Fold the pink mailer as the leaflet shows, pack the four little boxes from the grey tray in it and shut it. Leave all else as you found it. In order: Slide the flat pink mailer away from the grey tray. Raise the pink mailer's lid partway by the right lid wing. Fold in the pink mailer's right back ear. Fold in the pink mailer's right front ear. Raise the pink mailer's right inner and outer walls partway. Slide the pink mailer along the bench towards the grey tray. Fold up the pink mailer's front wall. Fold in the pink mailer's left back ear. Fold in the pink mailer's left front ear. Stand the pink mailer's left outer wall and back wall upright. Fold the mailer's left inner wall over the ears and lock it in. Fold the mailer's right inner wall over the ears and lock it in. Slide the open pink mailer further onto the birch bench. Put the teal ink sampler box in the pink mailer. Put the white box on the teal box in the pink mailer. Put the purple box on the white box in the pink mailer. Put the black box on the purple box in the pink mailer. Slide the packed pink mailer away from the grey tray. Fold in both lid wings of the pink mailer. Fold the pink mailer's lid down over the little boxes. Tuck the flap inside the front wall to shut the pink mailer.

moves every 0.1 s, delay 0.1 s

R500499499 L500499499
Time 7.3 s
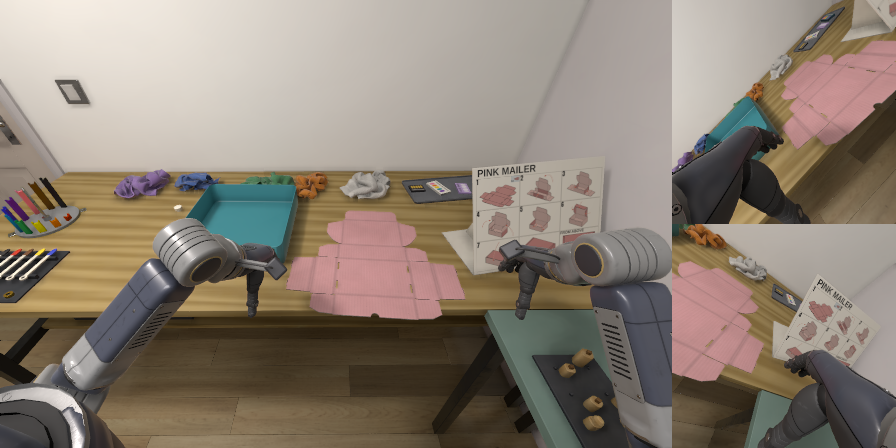C539 R589616341500600500523500597096t515488623i521606624m504606625r487607622l472604602e599617261 L462617343500600500478500403096t515512623i521394624m504394625r487393622l472396602e401613287 E513539

E491502
E470506
E438512
E405518
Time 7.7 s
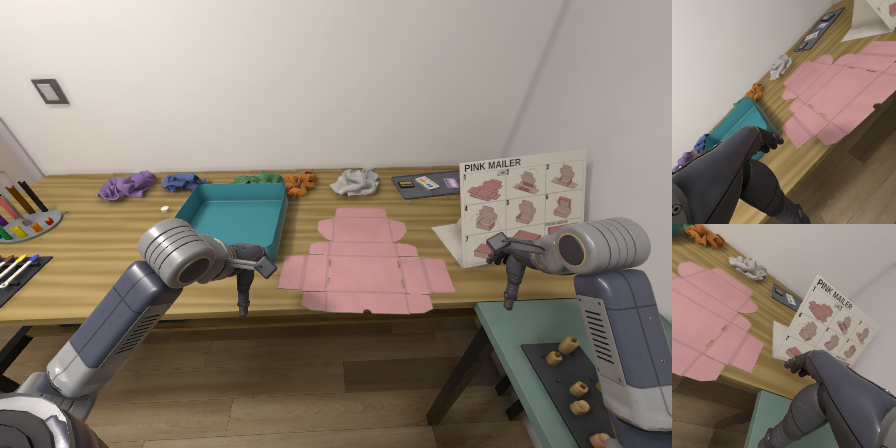C539 R584615344500600500519500598096t515488623i521606624m504606625r487607622l472604602e597617265 L457617341500600500482500402096t515512623i521394624m504394625r487393622l472396602e399612283 E511539

E378523
L500500499 E360527
E354528
E359527
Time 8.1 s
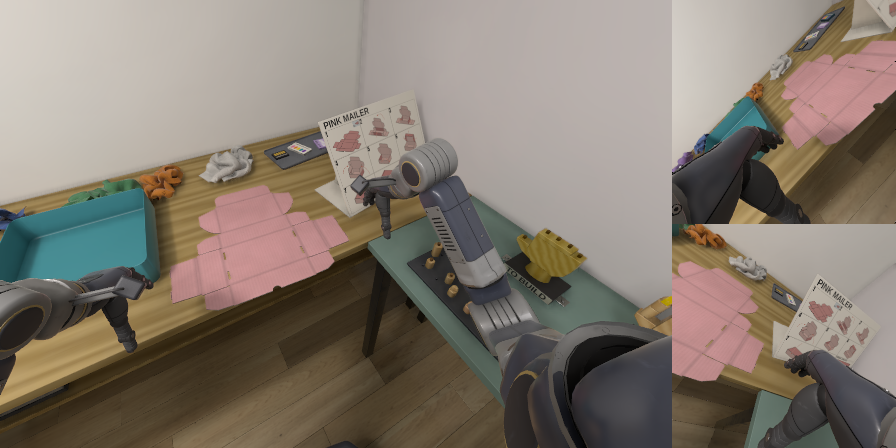C545 R512613373501600500464500593096t515488623i521606624m504606625r487607622l472604602e565615312 L405615304500600500536500407096t515512623i521394624m504394625r487393622l472396602e387610223 E479545

E377524
E405518
E441512
hold
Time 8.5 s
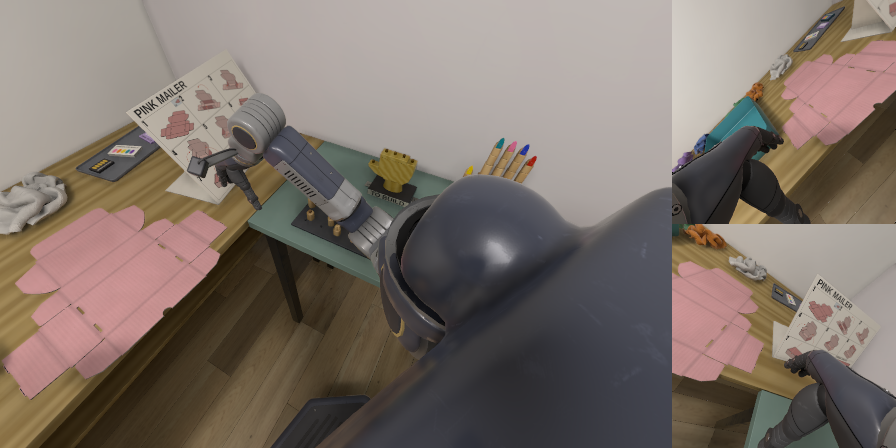C551 R440612362500600500423500564096t515488623i521606624m504606625r487607622l472604602e516613336 L382613249500600500577500437096t515512623i521394624m504394625r487393622l472396602e405609170 E449551

hold
hold
hold
hold
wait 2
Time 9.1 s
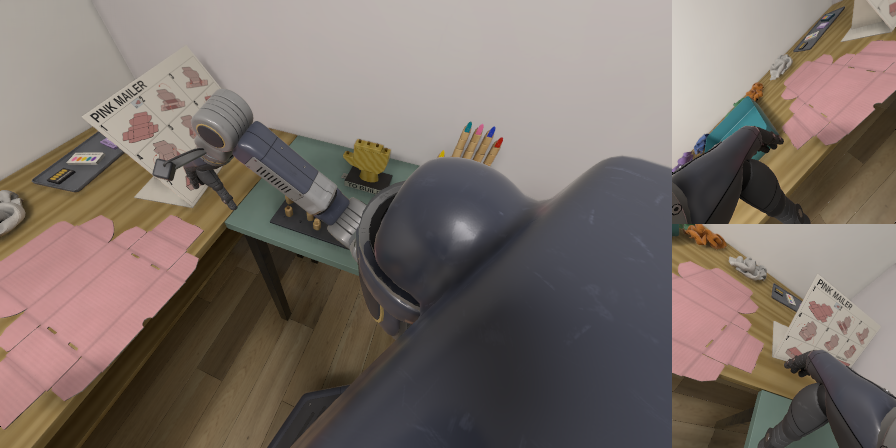C552 R432611358500600500419500558096t515488623i521606624m504606625r487607622l472604602e510613337 L381613242500600500581500442096t515512623i521394624m504394625r487393622l472396602e410608164 E446552

E514497
E541492
E575486
E604481
E621478
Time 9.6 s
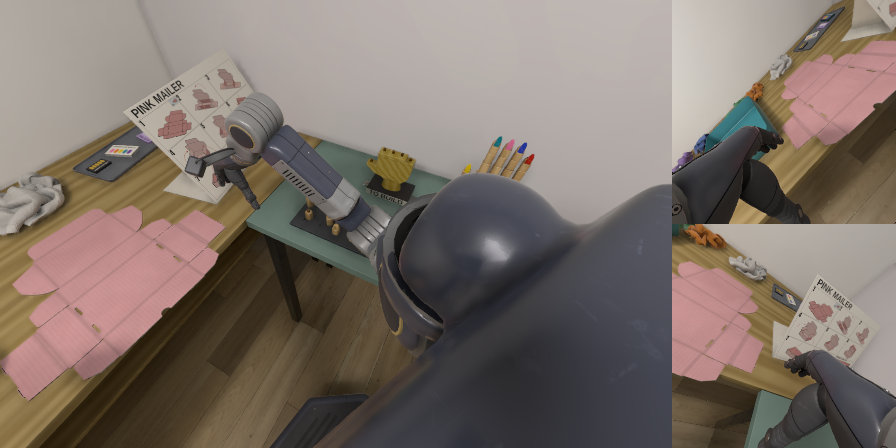C550 R450612366500600500428500569096t515488623i521606624m504606625r487607622l472604602e524613334 L384613258500600500572500431096t515512623i521394624m504394625r487393622l472396602e401609177 E454550

E620478
E601481
E567487
hold
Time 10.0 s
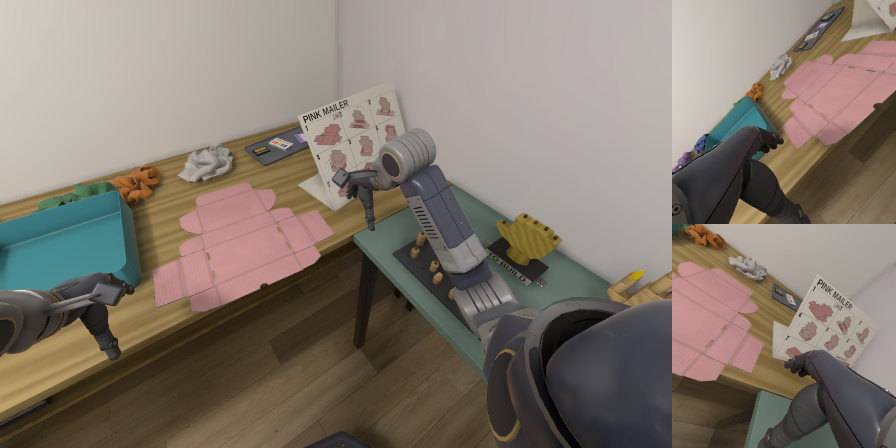C545 R521613372501600500470500596096t515488623i521606624m504606625r487607622l472604602e570615308 L410615310500600500530500405096t515512623i521394624m504394625r487393622l472396602e386611231 E483545

hold
hold
hold
hold
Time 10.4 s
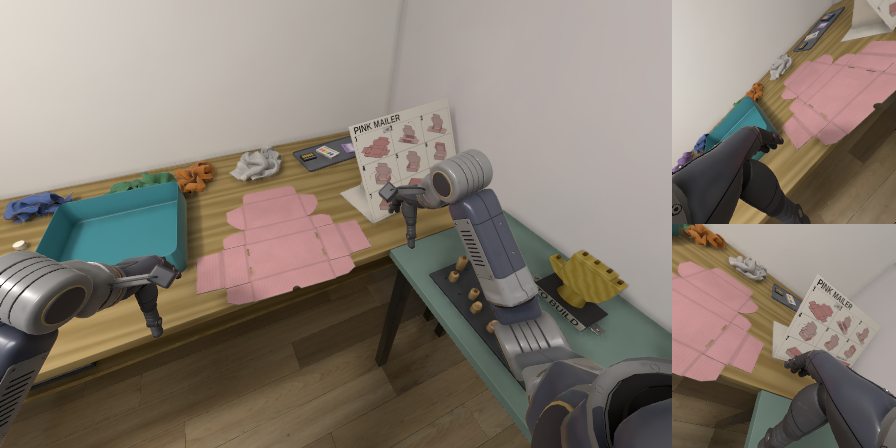C544 R538614368500600500482500598096t515488623i521606624m504606625r487607622l472604602e579615298 L420616320500600500518500402096t515512623i521394624m504394625r487393622l472396602e387611244 E490543

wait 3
Li501500500r500513502l500503502
Li502500500m501500500r500540494l502524507
Li502500500m502500500r502561468l506556494
Lr503549450l507560465
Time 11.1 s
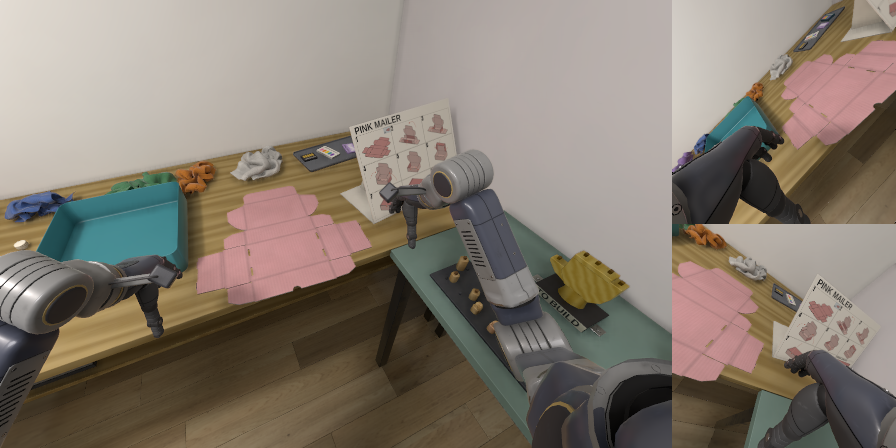C544 R538614368500600500482500598096t515488623i521606624m504606625r487607622l472604602e579615298 L420616320500600500518500402096t515512623i523395624m505394625r487424619l473413609e387611244 E490543

Lr502522455l504536454
Lr501504477l501507468
Ll500499487
Lr500500498l500499496
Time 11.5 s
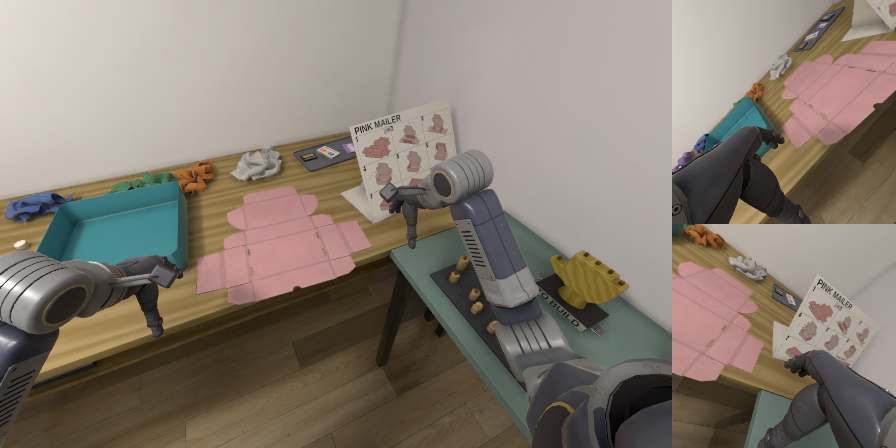C544 R538614368500600500482500598096t515488623i521606624m504606625r487607622l472604602e579615298 L420616320500600500518500402096t515512623i523394624m506394625r490460568l478461563e387611244 E490543

Lr500500498l501500498
Ri501500500r500487501l500497502 Ll501500498
Ri502500500m501500500r500460494l502476507
Ri502500500m502500500r502440468l506444494 Ll500500499
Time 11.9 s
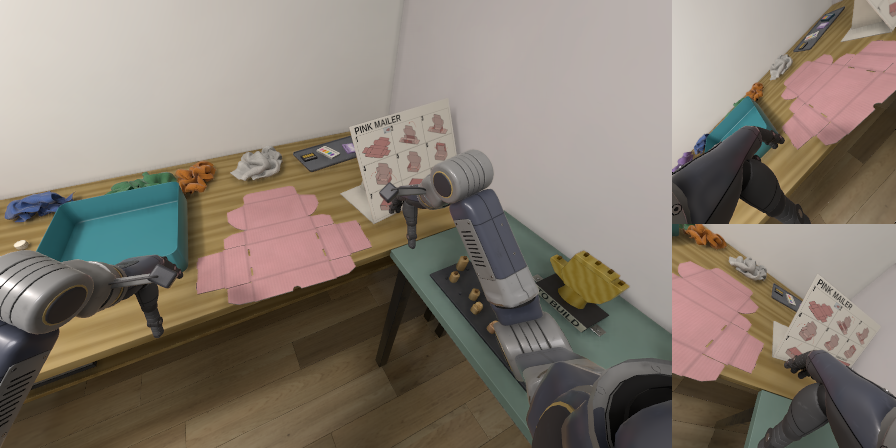C544 R538614368500600500482500598096t515488623i521606624m504606625r487603622l472604603e579615298 L420616320500600500518500402096t515512623i523394624m506394625r490460567l479461560e387611244 E490543

Rm502500500r503451451l507440465
Rr503478455l504464454
Rl501493468
Rl500501487
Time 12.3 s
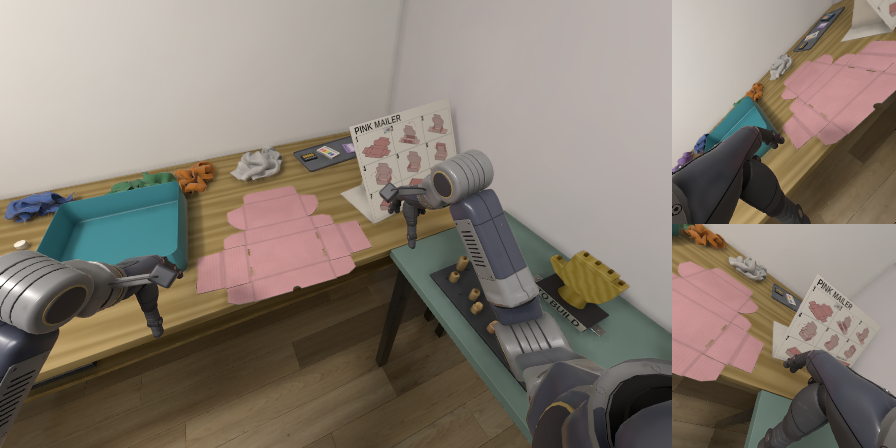C544 R538614368500600500482500598096t515488623i523606624m506606625r490540571l478537568e579615298 L420616320500600500518500402096t515512623i523394624m506394625r490460566l479461560e387611244 E490543

Rr500500498l501501496
Rr500500498l501500497 B501499507
B504496521
Rl500500499 B508493539
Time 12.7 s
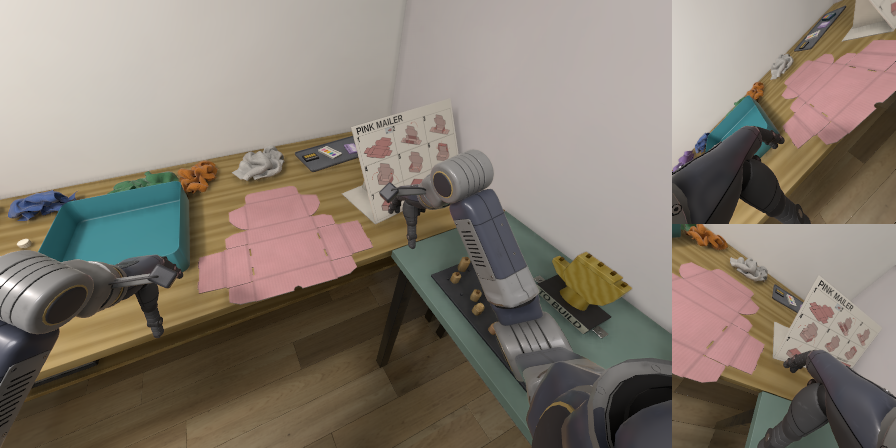C544 R538614368500600500482500598096t515488623i523606624m506606625r490540566l479539560e579615298 L420615320500600500518500402096t515512623i523394624m506394625r490460566l479461560e387611245 E490543

B511490553
B512489560
B512489561
B511490555
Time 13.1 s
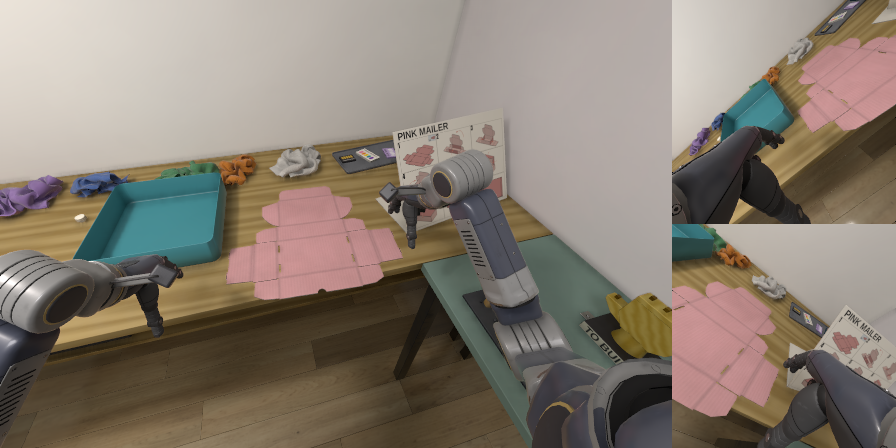C544 R538614368500600500482500598096t515488623i523606624m506606625r490540566l479539560e579615298 L420616320500600500518500402096t515512623i523394624m506394625r490460566l479461560e387611244 E490543

B508492543
B505495526
hold
hold
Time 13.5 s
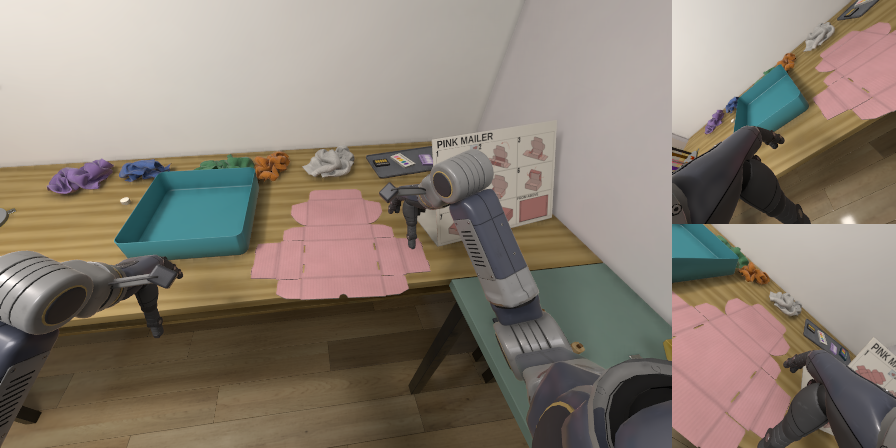C544 R538614368501600500482500598096t515488623i523606624m506606625r490540566l479539560e579615298 L420616320500600500518500402096t515512623i523394624m506394625r490460566l479461560e387611244 E490543

hold
hold
hold
R503506504499501500500t500502501i500496501m500498500 L510503514499501500500t500498501i500504501m500502500
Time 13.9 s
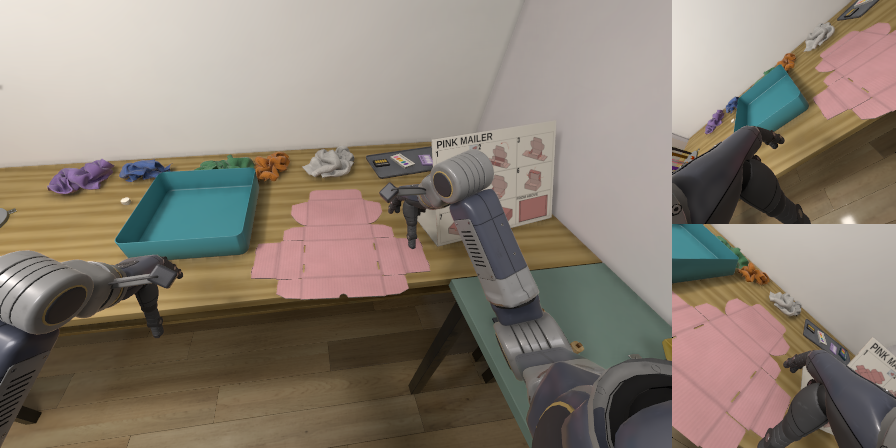C544 R538614368501600500482500598096t515488623i523606624m506606625r490540566l479539560e579615299 L420616320500600500518500402096t515512623i523394624m506394625r490460566l479461560e387611244 E490543

R506512508499502500500t500510501i500486501m500489500 L521507529498502500500t500490501i500514501m500511500
R508516512498502500500t500511501i500486501m500488500 L528509537498503500500t500489501i501514501m500512500
R510516513498503500500t500509501i501496500m500488500 L530508540498504500500t500491501i501504500m500511500
R509516513498503500500t500505500i501498500m500495500 L531508541498504500500t500495500i500502500m500505500e511487543
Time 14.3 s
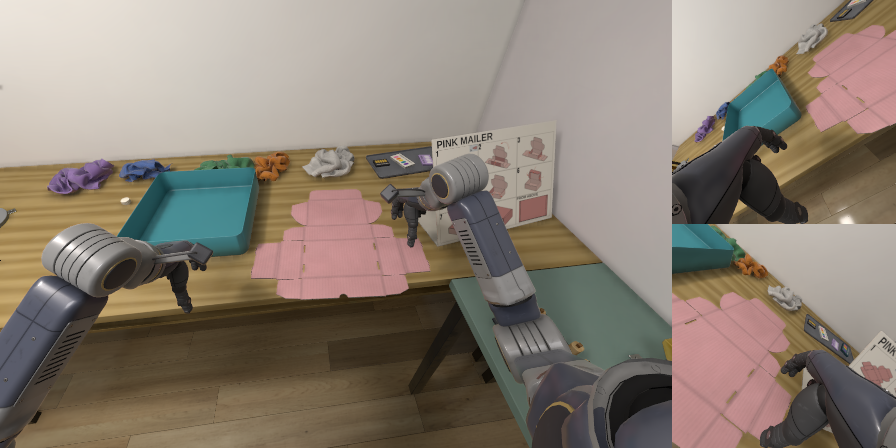C544 R540619372501600497485503599081t515498624i523592626m506595625r490540566l479539560e578616298 L429619332500600496515496401080t515502624i524408626m506405625r490460566l479461560e389609256 E490543

R509517513498503500500t500505501i500498500m500499500 L532509542498503499500t500495501i500502500m500501500e515486542
R509518514498503500500t500518500i499490500m500493499r500500498l500501498 L531510543498503499500t500482500i499510500m500507499r500499498l500499498
R509518514498503500500t500505500i500499500m500497500r499500500l500500499 L530511544498504500500t500495500i500501500m500503500r500499500l500499500
R509518514498503499500t501516499i500493500m500491499r500500498l500500498 L527512544498503500500t501483499i500507500m500510499r500499498l500500498
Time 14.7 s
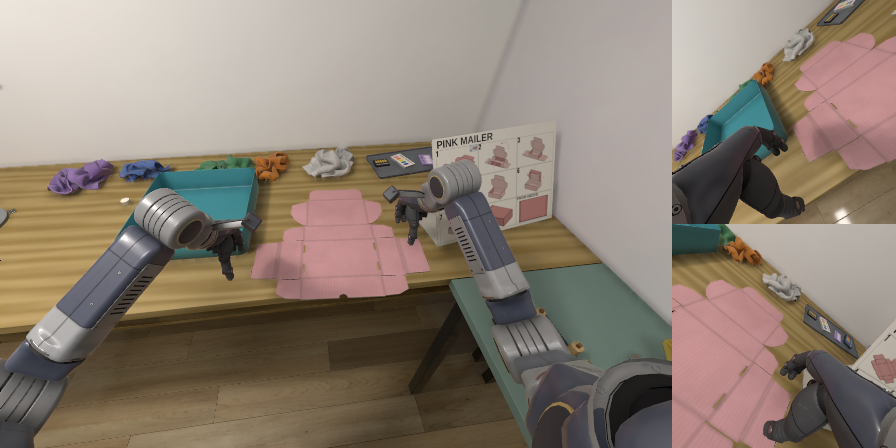C544 R544627378500600493489507599062t515510625i523587626m506588625r490540565l479539559e578617298 L443623351500600492509492401062t515490625i523413626m506411625r490460565l479461559e395603274 E490543

R509518513498503499500t500491499i500504499m500503500r500500501l500500501 L524514543499503499500t500509499i500496499m500497500r500500501l500501501
R507518511499502500500 L519516540500502499500
R506518510499502500500i500505500r500500502 L512519538500501500500i500495500e522491521
R505517508499502500500 L504526536e519494516
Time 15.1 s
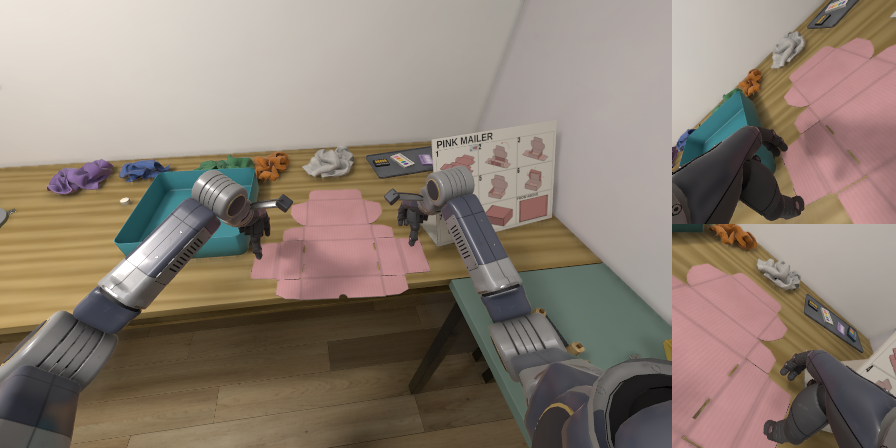C544 R548636384501600490493510599070t515505624i523590625m506590625r490540565l478539559e577616298 L453630370500599489505489401069t515495624i523410625m506410625r490460566l478461559e406599288 E490543

R503516506t500499500 L497533532e517500510
R501515504 L495531521
R500515502 L496525509
R500514500 L497519503
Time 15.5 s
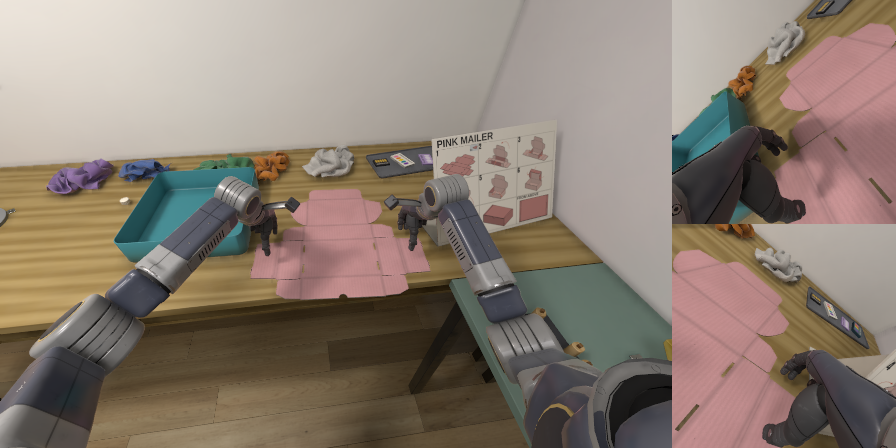C544 R549642387500599489495511599073t515503624i523590626m506590625r490540566l478539560e576617298 L453641381500599488505488401073t515497624i523410626m506409625r490460566l478461560e414597293 E490543

R499514500 L498515501
R499513500 L499512500
R499511500 L499509499
R500506500 L499506499
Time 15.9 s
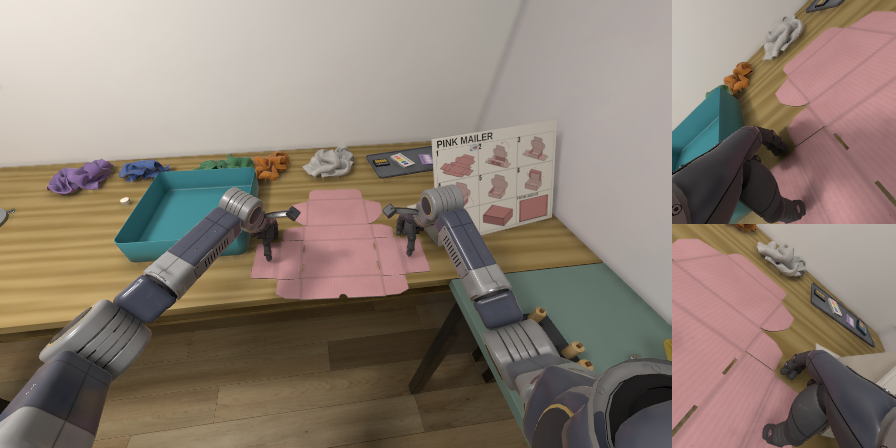C544 R549649388500600490494510599072t515503624i523590626m506590625r490540566l478539560e575619296 L452649383500599490505490401072t515497624i523410626m506409625r490460566l478461560e416600293 E490543

Rm500501501
Ri501502500 Li500499500m501500501
hold
Rm501502501 L499504498
R501502497i500503500 L500502496i500497500
R501499495i500504499m500503501 L501499493
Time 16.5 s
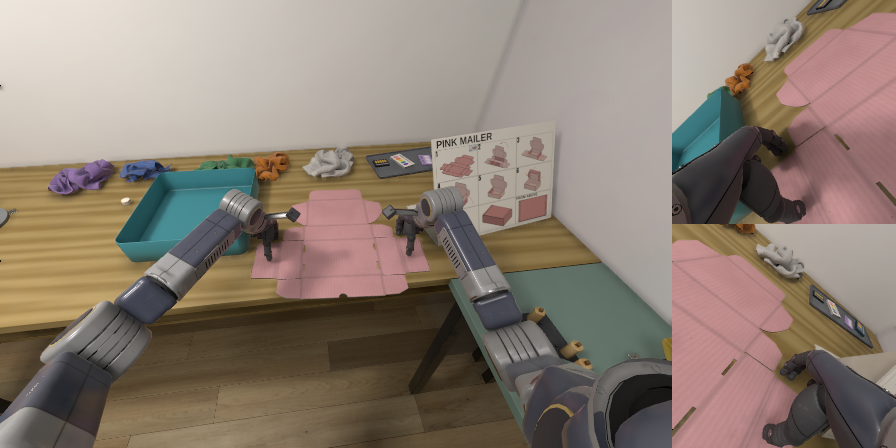C544 R549649389500600492494508599071t515503624i524589626m506589625r490540566l478539560e575619297 L452649384500600491505491401072t515498624i524411626m506410625r490460566l478461560e416600293 E490543

R501499491498499500500m500503501e505499497 L502499485499498500500
R501499486499497500500i500499500 L503499476499497499500i500501500
R501499480499496500500 L502499467499496499500
R500500477499495500500m500498500 L500499461499495500500e486513481
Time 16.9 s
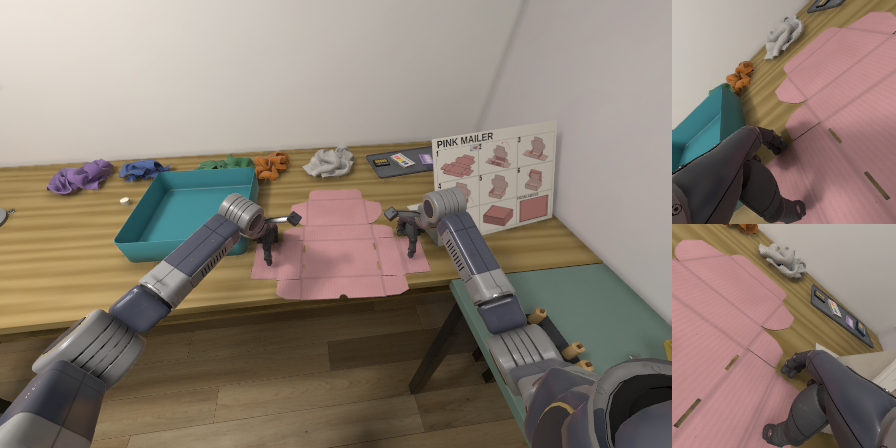C544 R550649385501600491493509599075t515503624i524592625m507594626r490540566l478539560e576620293 L453649378501600490507490401074t515498624i524408626m507408626r490460566l478461560e413603289 E490543

R498500477499496500500 L498499464499496500500e486511482
R494500478499498500500m500498500 L494500470499498500500e488510483
R485500481499499500500m500498500 L485500477e488508482
R477500483 L477500483m499500500e487506481
